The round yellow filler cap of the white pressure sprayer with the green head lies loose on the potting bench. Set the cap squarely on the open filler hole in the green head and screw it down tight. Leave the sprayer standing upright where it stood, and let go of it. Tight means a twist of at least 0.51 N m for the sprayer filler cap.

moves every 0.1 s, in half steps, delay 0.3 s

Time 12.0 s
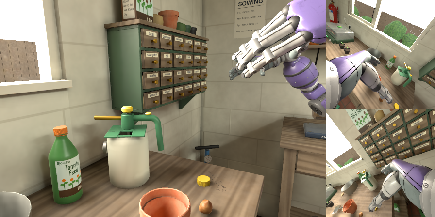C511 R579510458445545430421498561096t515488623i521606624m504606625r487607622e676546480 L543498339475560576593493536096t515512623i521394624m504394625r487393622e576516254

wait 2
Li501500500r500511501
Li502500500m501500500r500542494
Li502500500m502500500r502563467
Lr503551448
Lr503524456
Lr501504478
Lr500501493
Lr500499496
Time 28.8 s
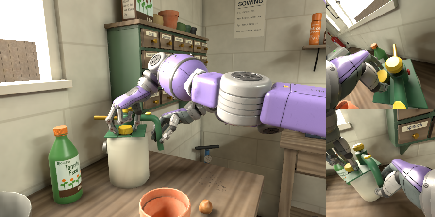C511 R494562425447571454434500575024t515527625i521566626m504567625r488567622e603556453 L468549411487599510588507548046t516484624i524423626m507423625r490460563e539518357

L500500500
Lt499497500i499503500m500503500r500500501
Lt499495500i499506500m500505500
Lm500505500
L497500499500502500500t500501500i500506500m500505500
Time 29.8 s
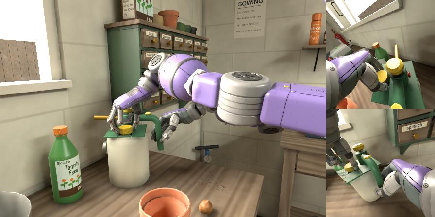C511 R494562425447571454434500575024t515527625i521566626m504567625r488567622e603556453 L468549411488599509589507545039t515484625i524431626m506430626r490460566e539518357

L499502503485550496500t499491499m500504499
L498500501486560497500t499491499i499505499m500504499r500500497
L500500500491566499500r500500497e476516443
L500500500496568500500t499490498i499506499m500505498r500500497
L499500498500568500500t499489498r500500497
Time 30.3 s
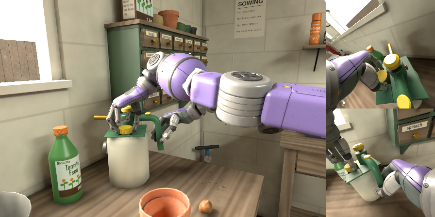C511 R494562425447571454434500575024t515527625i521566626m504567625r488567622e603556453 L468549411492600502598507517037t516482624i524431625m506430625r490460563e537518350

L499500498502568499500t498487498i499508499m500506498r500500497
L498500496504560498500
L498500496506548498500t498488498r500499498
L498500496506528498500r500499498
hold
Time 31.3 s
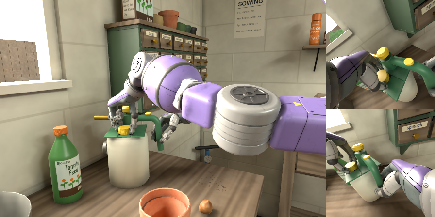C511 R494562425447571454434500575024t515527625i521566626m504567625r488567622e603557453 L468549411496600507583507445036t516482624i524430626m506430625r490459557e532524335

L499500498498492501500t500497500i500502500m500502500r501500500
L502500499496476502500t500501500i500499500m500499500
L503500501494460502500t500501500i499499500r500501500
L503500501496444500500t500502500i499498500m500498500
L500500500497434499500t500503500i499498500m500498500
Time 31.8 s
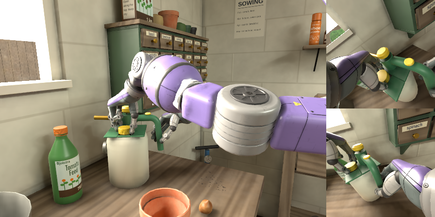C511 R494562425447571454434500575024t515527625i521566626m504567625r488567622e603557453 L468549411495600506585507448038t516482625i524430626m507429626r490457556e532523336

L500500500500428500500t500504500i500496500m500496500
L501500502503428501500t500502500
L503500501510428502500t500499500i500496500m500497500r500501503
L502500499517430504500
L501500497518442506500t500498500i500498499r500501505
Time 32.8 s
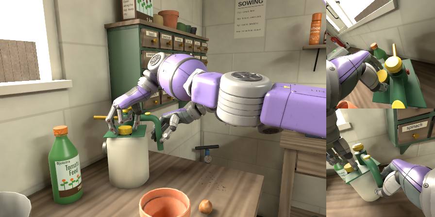C511 R494562425447571454434500575024t515527625i521566626m504567625r488567622e603557453 L468549411487599510588506548046t515484625i523423625m507423626r490460563e539518357

Lt500497500i500502500m500504500r500500501
L497500497t500495500i500505500m500506500
L494500496500502500500t500495500
L494500496500504500500t499500500i500505500m500506500
L497500497499504498500i500504500m500506500
L497502499497508497500i500505500m500506499
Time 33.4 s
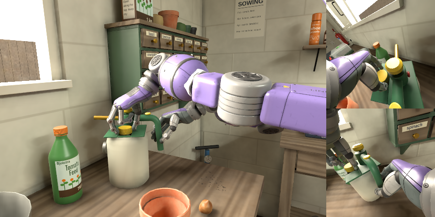C511 R494562425447571454434500575024t515527625i521566626m504567625r488567622e603557453 L468549411487599510587507549040t515483625i523427625m507428626r490460566e539518357

L498500501495514498500i500505500m500500499
L498500501490524498500i500505500
L499500503487536495500t500493499i500501500m500504499
L499502503485550496500t500488498i500503499m499507499r500500497
L500502500486562497500t500485497i499505498m499508498
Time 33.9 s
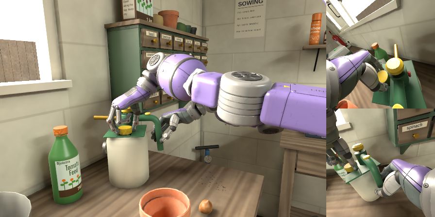C511 R494562425447571454434500575024t515527625i521566626m504567625r488567622e603557453 L467549410489599507592507539039t516485625i524432626m507431625r490460566e539518356

L500502500491566499500t499485497i499506498r500500497e477516440
L499500498496568500500t498486498r500500497
L499500498500568500500
L498500496502568499500t497487498r500500497
L498500496504560498500
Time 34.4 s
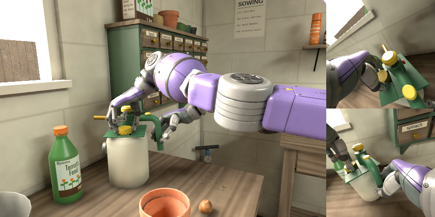C511 R494562425447571454434500575024t515527625i521566626m504567625r488567622e603557453 L468549411493600501599507488036t517483624i523431625m506432626r490460562e534520344

L498500496506548498500r500499497
L498500496506528498500
L498500496504512498500
Lt496487498r500499498
hold
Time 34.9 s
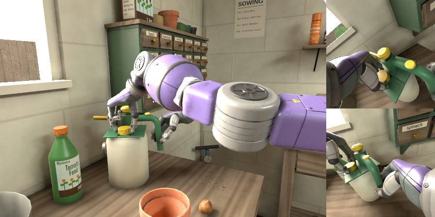C511 R494562425447571454434500575024t515527625i521566626m504567625r488567622e603557453 L468549411496600507584507445036t517483624i523431625m506432626r490459558e532523335

Lt497490499i500505499m500506498
L499500498500496500500t500497500i500502500m500502500r500500501
L499500498498490501500t501500500i500499500m500499500r500501501
L500500500496476502500t501501500i500499500m500499500r500501501
L500500500494460502500t500502500i499498500m500498500
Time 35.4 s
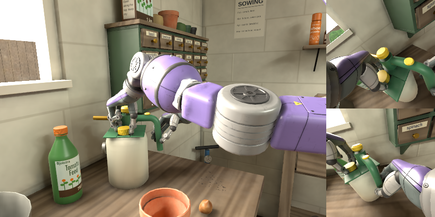C511 R494562425447571454434500575024t515527625i521566626m504567625r488567622e603557453 L467549410496600507583507445037t516483625i524431625m506432626r490458556e532523335

L501500502496446502500t500502500i499498500m500498500
L502500504498434501500t501504500i500496500m500496500
L502500504500428500500t501504500
L501500502502426499500
L502500499510428502500
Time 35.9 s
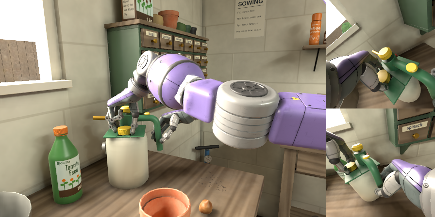C511 R494562425447571454434500576024t515527625i521566626m504567625r488567622e603557453 L467549410493600502597507479043t517486625i523427626m506428626r490459557e534521341

L501500497517432504500t500500499r500500501
L501500497518442506500t499497500i500498500m500496500r500501504
L501500497516456506500t499496500r500501505
L502500499509474505500t498496500m500497499r500501506
hold
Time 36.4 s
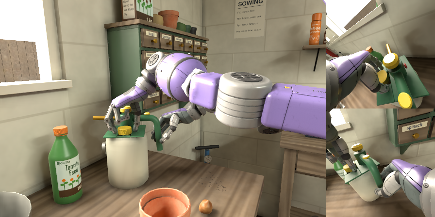C511 R494562425447571454434500576024t515527625i521566626m504567625r488567622e603557453 L467549410490599507592507538048t517488624i524425626m506426626r490459559e539518355

Lt499498500r500500503
hold
Lt500497500i500503500m500502500r500500501
L497500497t499500500i500505500m500504500
L493500494500502500500i500505500m500504500
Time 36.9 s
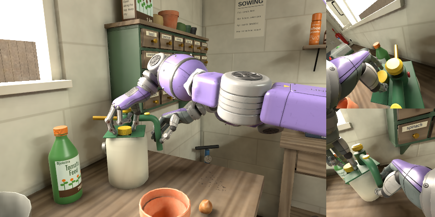C511 R494562425447571454434500575024t515527625i521566626m504567625r488567622e603557453 L468549410487599510587507549046t515484624i524423626m506423625r490460565e539518357

Li500506500m500504500
L497502497499504498500t500499500i500506500m500504500
L497502499497508497500i500506500m500504500
L497502499495514498500i500506500m501504500
L498500501490524498500t499498500i500506500m501504500
L498502501487536495500i500501500m500504501
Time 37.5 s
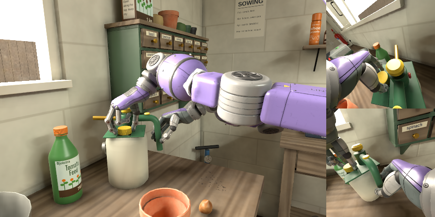C511 R494562425447571454434500575024t515527625i521566626m504567625r488567622e603557453 L467549410488599510588506547041t515487625i524432626m506429625r490460566e539518357

L499500503485550496500m500505500
L499500503486562497500m500505500e480512454
L500500500491568499500t499495499i499505499m500501499
L500502500496568500500t499490499i499508498m500503498r500500499
L502502499500568500500t499485498i499510497m500505497r500500497
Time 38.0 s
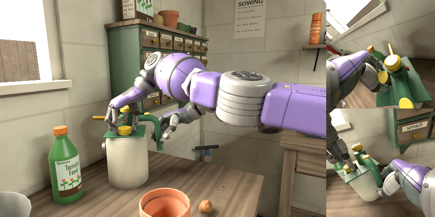C511 R494562425447571454434500575024t515527625i521566626m504567625r488567622e603556453 L467549410493600501599507511038t516488625i524434626m506435626r490460566e536519350

L502500499502568499500t499484498m500505498
L500500500504560498500i499511497r500500497
L499500498506548498500t495487498r500500497
L500500500506528498500t493487498i499511497
R500500500t500503499 L500500500498492501500t491487498r500499497
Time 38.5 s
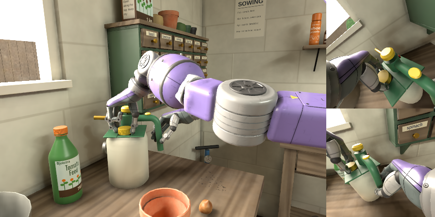C511 R494562425447571454434500575026t515526625i521566626m504567625r488567622e603556453 L466549410494600504589507456035t520485624i524433626m507437624r490460563e533522337

Rt501504499 Lt495488499i498513497m500502500r500499497
Rt501504499 Lt499488499
L500500500r500499498
Rt501504500
Lt501491499i499509498m500501500
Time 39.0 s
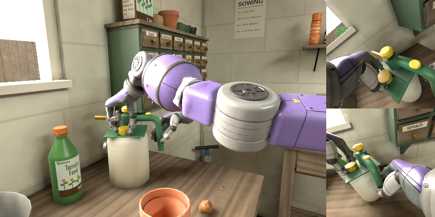C511 R494562425447571454434500575025t515526624i521566626m504567625r488567622e603556453 L466549410495600504588507453033t514484624i524434626m507438624r490459558e533522337

Rt500503500 L500500500500498500500t500497500i500503500m500501500
L500500500500490500500t500501500i500499500m500499500r500501501
L503500501498472501500t499501500i500499500m500498500
L503502501498452501500t500502500i500498500m500497500
L502502504498432501500t500502500i500498500m500497500
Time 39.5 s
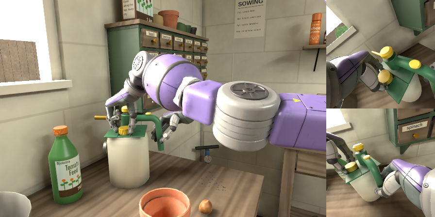C511 R494562424447571454434500575023t515528625i521566626m504567625r488567622e603556453 L466549410495600505588507454034t515485625i524433627m507438625r490458557e533522337

L501502502500420500500t501506500i499493499m500492500r500500502
Rt500499500 L501500502509414501500t503505500i499490499m500488500r500501505
Rt500498500 L502500499517416504500i500493499r500501506
L501500497520428507500r500500505
L501500497516448506500t501498500r500500503
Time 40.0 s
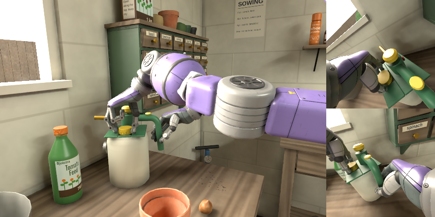C511 R494562424447571454434500576022t515530624i521566626m504567625r488567622e603556453 L467549410493600501600507503045t513489625i524428626m507431625r490459559e536519350

L501500497509472505500r500500502
Lt500497500
Lt500497500
hold
Lt500497500
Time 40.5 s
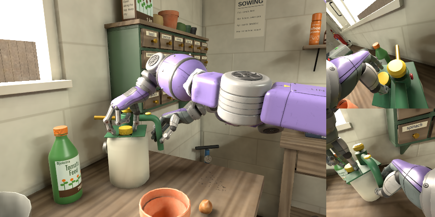C511 R494562425447571454434500576024t515528624i521566626m504567625r488567622e603556453 L467549410487599510587507549053t515491624i524422626m507423625r490460565e539518357

Lt500496500
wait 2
Lt500496500
Lt500497500i500503500m500502501
L503502503t500499500i500506500m500504500
L509502505m500505500
L509502505499502498500i500506500m500506500
L503502503499504498500i500506500m500505500
L501500502497508499500i500506500m500505500
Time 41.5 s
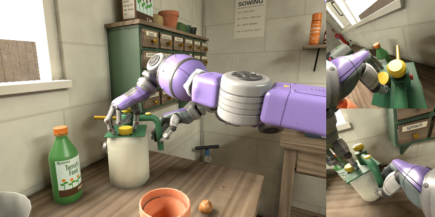C511 R494562424447571454434500576024t515528624i521566626m504567625r488567622e603556453 L468549410487599510587507549047t515489624i524427626m507427625r490460566e539518357

L498500501495514498500i500501500m500505500
L499500503490524498500m500505500
L500502504487534495500t499495500i499504499m500501499
L500502504485548496500t500490499i499507498m500503498r500499498
L500502504485560496500t500486498i499509498m500505497r500500497
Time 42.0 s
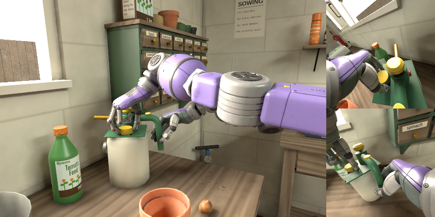C511 R494562424447571454434500575024t515528624i521566626m504567625r488567622e603556453 L468549410489599508591507542042t516489625i524432626m507433626r490460566e539518355

L501502502491566499500t500487498
L500500500496568500500t498487498i499510498m500506499r500500497
L501500497500568500500t495488498i499512497r500500497
L502500499502568499500m500504499
L500502500502552499500m500501500r500499497
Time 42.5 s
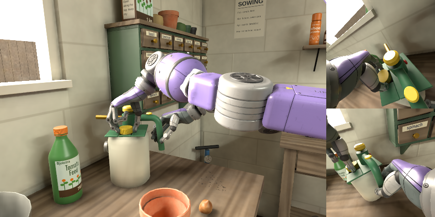C511 R494562424447571454434500575024t515527624i521566626m504567625r488567622e603556453 L468549411493600501600507495035t519484624i524431626m507435624r490460563e534519344

L501502502502532499500t500492499m499501499
L501500502504518498500t502491499i499512497m499503499r500499497
L503500501504516498500t504491499i499511498
Ri500501500 L503500501504514498500r500499498
L501500502502514499500
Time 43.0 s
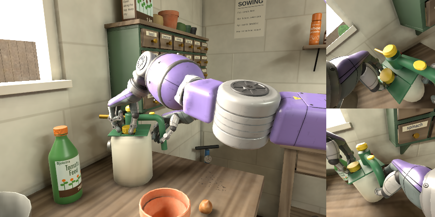C511 R494562425447571454434500576024t515527624i521565626m504567625r488567622e603556453 L468549410494600504588507454026t513479623i524436625m506440623r490459558e532522336

L502500504501510497500t501491499r500499499
Ri501502500 Lr500499499
Ri501503500
hold
L500500500500500500500
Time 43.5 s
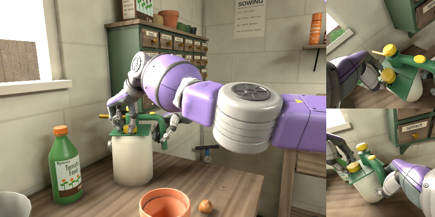C511 R494562425446571454435500576023t515527624i521565625m504567625r488567622e603556453 L468549410496600507583507444024t515478624i524437626m506442622r490457556e532522334

hold
hold
hold
Ri500502501 L503500503500496500500t501493499
L506502504498490501500t501497499i499504499
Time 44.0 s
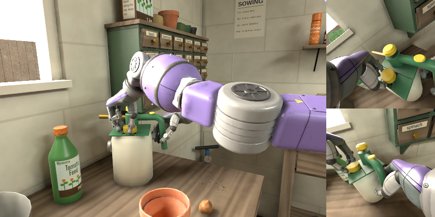C511 R494563424447571454435500576024t515527624i521566625m504567625r488567622e603556453 L467549410496600507583507444023t515478624i524437626m506442622r490457555e532522334

L507502506496476502500t500501500i500499500
L508502508494460502500m500499500
L505500507496444500500t501501500i500498500m500498500
L502500506497432499500t503502500i500497500m500497500
L500500504500428500500t504504500i500496500m500495500
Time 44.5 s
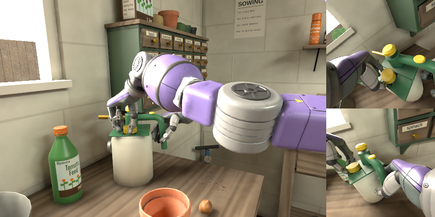C511 R495562424446571454435500576024t515527624i521567626m504567625r488567622e603556453 L468549410494600505588507453025t513479624i524436626m506442622r490457555e532521336

L500500504503426501500t505509501i500487500m500485502r500502504
L502498504510426502500t506510501i500489500m500485503r500503506
Rr500498499 L503498501516428506500t508510501r500502508
L502500499518436507500t508507501m501495501
L502500499516452506500t508503500r500500504
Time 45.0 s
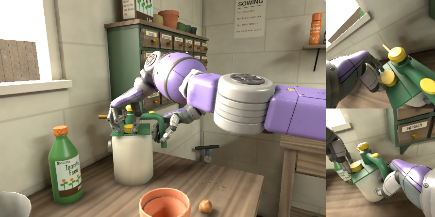C511 R494562425446571454435500576024t515527624i521566626m504567625r487568622e603556453 L468549410494600502599506509039t510483624i524427626m506431624r490458557e537518350

Ri500499500r500497499 L500500500509470505500t507500500
Lt507498500r500500502
Lt506497500
L500500500501498502500t505496500
Rr500496499 Lt504496500
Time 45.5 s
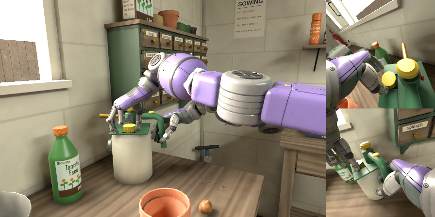C511 R494562424447571454434500575024t515528624i521567626m504567625r487568622e603556453 L469549410488599510588506548055t515493624i524423626m507423625r490460565e539517356

Lt504495501
Lt503493501i500499500m500498500
L504498505t502492500
L510496509t502492500
L515494515498502501500
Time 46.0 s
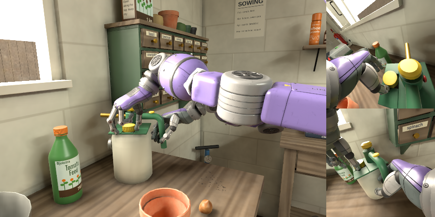C511 R494562424447571454434500575024t515528624i521566626m504567625r487566621e603556453 L469549410488599510588506547052t517490625i524423626m507423625r490460566e539518356

Rr500499500 L513492520496508500500t501496500
L501496523495512498500t500498500
Rr501500500 L492498523495514498500t498502500
Rr500501500 L490502517495514498500t497503500
L494504511495514498500t498503500
